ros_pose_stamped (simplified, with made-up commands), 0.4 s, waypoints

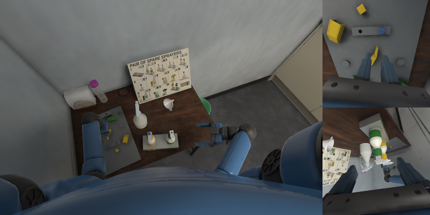R 331 -222 215, 22 80 -56, -96 27 0, 93. L 427 306 78, 0 0 -100, -11 99 0, 25. Base. Camera 94 -6 990, 47 -5 -88, -10 -100 0
right_pose: {position: {x: 0.3307, y: -0.2219, z: 0.2153}, orientation: {x: -0.536, y: 0.703, z: 0.283, w: 0.373}}
right_gripper: {position: 0.0930}
left_pose: {position: {x: 0.4274, y: 0.3058, z: 0.0779}, orientation: {x: 0.056, y: -0.998, z: 0.000, w: 0.001}}
left_gripper: {position: 0.0254}
base: {forward: 0.0000, left: 0.0000, turn_left: 0.000}

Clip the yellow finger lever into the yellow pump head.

right_pose: {position: {x: 0.3306, y: -0.2221, z: 0.2151}, orientation: {x: -0.536, y: 0.703, z: 0.283, w: 0.373}}
left_pose: {position: {x: 0.4269, y: 0.3058, z: 0.0643}, orientation: {x: 0.052, y: -0.999, z: 0.000, w: 0.001}}
base: {forward: -0.0001, left: 0.0002, turn_left: 0.000}
